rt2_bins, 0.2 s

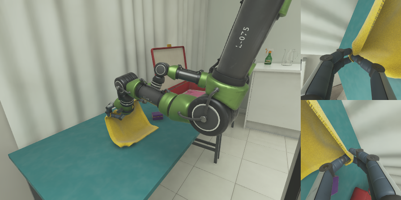R 671 -85 176, 85 -1 -53, 50 -34 80, 0, tips 0 -7 146, 12 3 147, -12 4 147. L 669 139 160, 85 -1 -53, -50 -34 -80, 0, tips 0 9 144, 12 -6 146, -12 -3 145. Base. Camera 86 604 473, 56 -76 -33, -82 -58 -4

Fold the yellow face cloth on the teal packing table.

0 128 128 142 128 128 128 255 128 128 128 128 128 128 128 128 128 128 128 141 128 128 128 255 128 128 128 128 128 128 128 128 128 128 128 128
